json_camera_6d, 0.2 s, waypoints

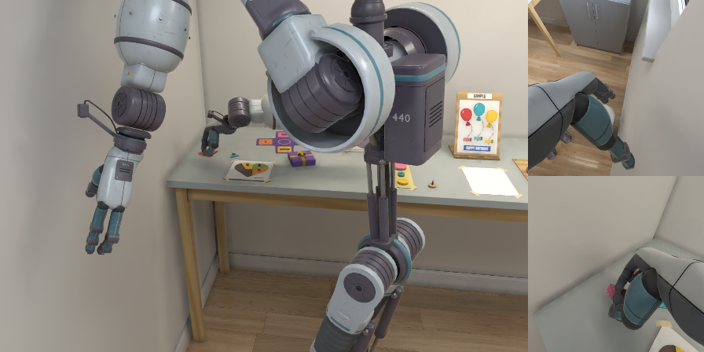R -229 -86 1808, -38 88 29, -33 -42 84, 0, tips 24 44 132, 27 72 135, 9 55 83. L -359 88 979, -55 62 56, -28 -77 58, 119, tips 21 14 152, 30 -130 154, 6 -130 154. Base. Camera 788, -2 -89 -45
{"right": {"position": [-0.229, -0.086, 1.808], "rotation": [-0.864, -0.223, -0.451, -0.331, -0.424, 0.843], "gripper": 0.000, "thumb": [0.024, 0.044, 0.132], "index": [0.027, 0.072, 0.135], "middle": [0.009, 0.055, 0.083]}, "left": {"position": [-0.359, 0.088, 0.979], "rotation": [-0.788, -0.165, -0.593, -0.277, -0.765, 0.581], "gripper": 0.119, "thumb": [0.021, 0.014, 0.152], "index": [0.030, -0.130, 0.154], "middle": [0.006, -0.130, 0.154]}, "base": [0.000, 0.000, 0.000]}

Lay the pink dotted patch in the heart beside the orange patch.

{"right": {"position": [-0.217, -0.095, 1.796], "rotation": [-0.803, -0.166, -0.573, -0.482, -0.385, 0.787], "gripper": 0.000, "thumb": [0.025, 0.048, 0.131], "index": [0.028, 0.068, 0.134], "middle": [0.009, 0.055, 0.081]}, "left": {"position": [-0.359, 0.088, 0.979], "rotation": [-0.788, -0.165, -0.594, -0.277, -0.765, 0.581], "gripper": 0.119, "thumb": [0.021, 0.013, 0.152], "index": [0.030, -0.130, 0.154], "middle": [0.006, -0.130, 0.154]}, "base": [0.000, 0.000, 0.000]}
